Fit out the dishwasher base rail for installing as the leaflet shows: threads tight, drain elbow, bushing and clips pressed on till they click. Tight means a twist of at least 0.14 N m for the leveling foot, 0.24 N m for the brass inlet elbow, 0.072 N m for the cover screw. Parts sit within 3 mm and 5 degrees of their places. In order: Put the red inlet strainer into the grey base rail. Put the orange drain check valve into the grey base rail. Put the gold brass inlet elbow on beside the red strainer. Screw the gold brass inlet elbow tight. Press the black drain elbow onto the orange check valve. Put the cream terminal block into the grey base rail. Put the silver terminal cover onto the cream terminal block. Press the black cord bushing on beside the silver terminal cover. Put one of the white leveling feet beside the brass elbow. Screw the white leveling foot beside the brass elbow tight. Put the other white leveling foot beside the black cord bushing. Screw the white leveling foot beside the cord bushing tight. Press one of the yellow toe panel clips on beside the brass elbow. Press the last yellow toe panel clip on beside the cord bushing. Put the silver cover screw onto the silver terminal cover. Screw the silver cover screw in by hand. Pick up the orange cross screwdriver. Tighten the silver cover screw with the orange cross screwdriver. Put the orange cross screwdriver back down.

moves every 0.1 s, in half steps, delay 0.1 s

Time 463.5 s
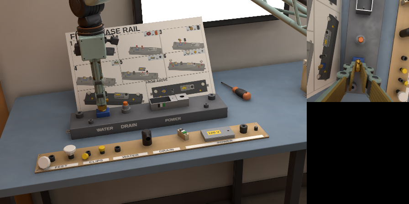C526 R444643549500600500505500400015e520508474

R500502500500584500500
R500502500500584500500
R500502500500584500500
R500502500500584500500
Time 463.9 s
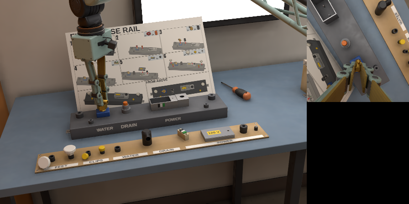C526 R444643549500600500445500416015e520508474

R500502500500582500500
R500502500500582500500
R500502500500584500500
R500502500500584500500
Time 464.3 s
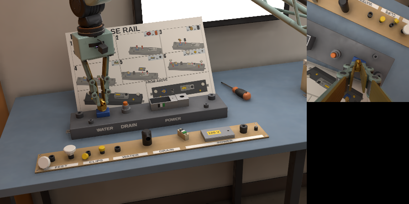C526 R444643549500600500407500463015e521508474

R500502500500584500500
R500502500500584500500
R500502500500584500500
R500502500500584500500
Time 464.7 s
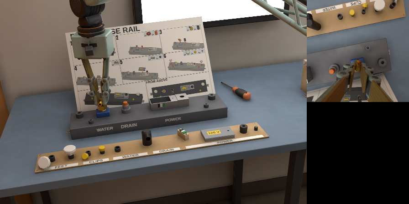C526 R444643549500600500403500525015e521508474

R500502500500584500500
R500502500500584500500
R500502500500582500500
R500502500500582500500
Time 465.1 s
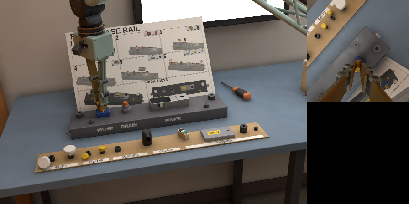C526 R444643549500600500436500577015e521508474

R500502500500584500500
R500502500500584500500
R500502500500584500500
R500502500500584500500
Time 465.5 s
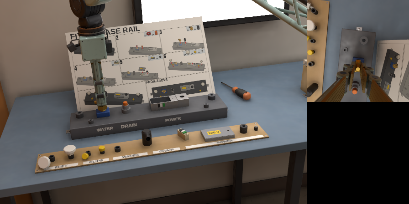C526 R444643549500600500493500600015e521508474

R500502500500584500500
R500502500500578500540
R500502500500548500540
R500502500500518500540
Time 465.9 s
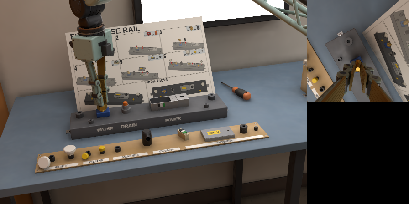C526 R444643549500600500549500587016e521508474

R500502500500502500538
hold
hold
hold
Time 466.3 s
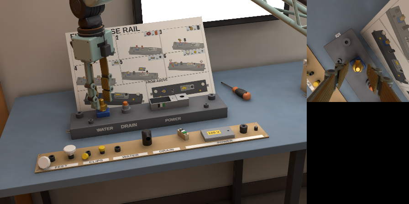C526 R444644549500600500552500585058e520508474

hold
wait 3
R500500500500464500500
R500500500500430500500
R500500500500416500500
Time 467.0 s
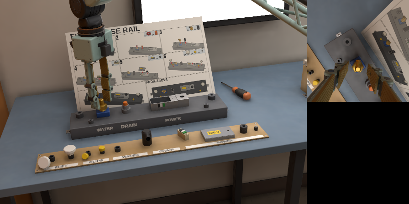C526 R444644549500600500544500590058e520508474

R500500500500416500500
R500500500500416500500
R500500500500416500500
R500500500500418500500
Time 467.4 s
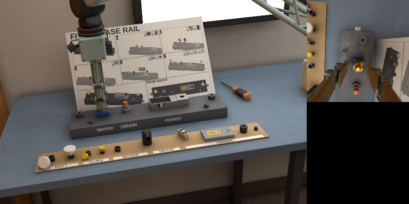C526 R444644549500600500482500598058e521508474

R500500500500418500500
R500500500500416500500
R500500500500416500500
R500500500500416500500
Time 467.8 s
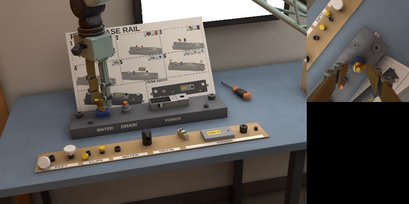C526 R444644549500600500428500570058e521508474

R500500500500416500500
R500500500500418500500
R500500500500418500500
R500500500500416500500
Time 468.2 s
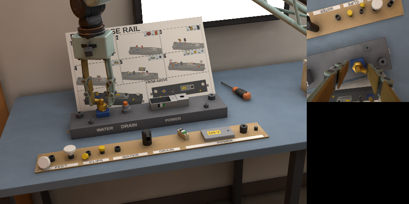C526 R444644549500600500401500514058e521508474

R500500500500416500500
R500500500500416500500
R500500500500416500500
R500500500500416500500
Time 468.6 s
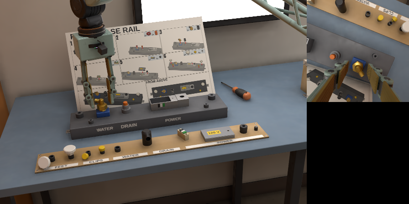C526 R444644549500600500411499454058e521508474

R500500500500418500500
R500500500500418500500
R500500500502416500500
R500500500502416500500
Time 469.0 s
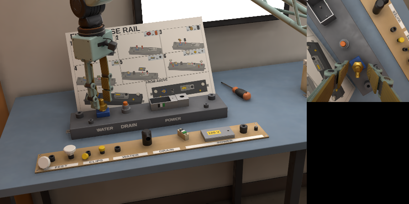C526 R444644549500600499455499411058e521509475

R500500500500416500500
R500500500500418500500
R500500500500418500500
R500498500500416500500
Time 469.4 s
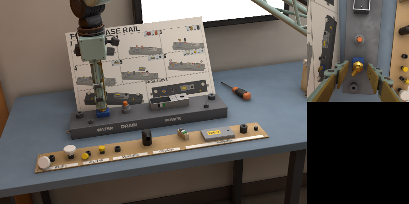C526 R444644549500600500516500401058e521508474

R500500500500416500500
R500502500500418500500
R500500500500418500500
R500500500500416500500
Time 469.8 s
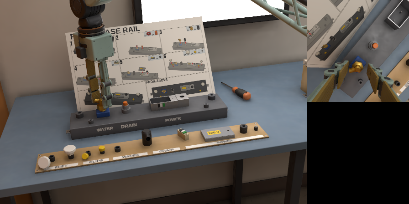C526 R444644549500600500571500429058e521508474

R500500500500416500500
R500500500502416500500
R500500500500416500500
R500498500500418500500
